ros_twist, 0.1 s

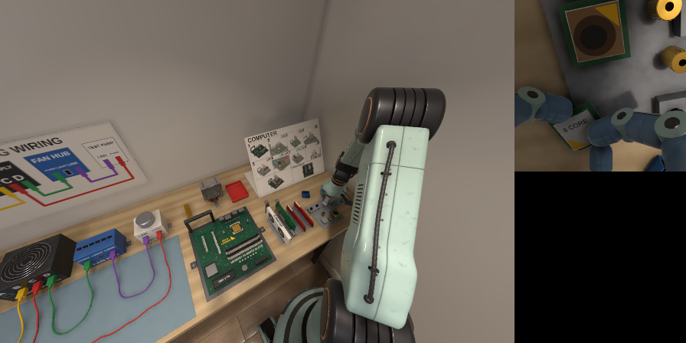R 310 -347 16, 2 3 -100, 65 76 4, 20, tips 0 -31 134, -1 -1 129, -19 12 132. Base. Camera 43 171 697, 63 -33 -70, -47 -88 0

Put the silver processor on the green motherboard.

twist: {linear: {x: 0.000, y: 0.000, z: 0.040}, angular: {x: 0.00, y: 0.00, z: 0.00}}
gripper: {position: 0.017}
thumb: {thumb_x: 0.000, thumb_y: 0.000, thumb_z: 0.000}
index: {index_x: 0.000, index_y: 0.000, index_z: 0.000}
middle: {middle_x: 0.000, middle_y: 0.000, middle_z: 0.000}
cmd_vel: {linear: {x: 0.000, y: 0.000}, angular: {z: 0.00}}
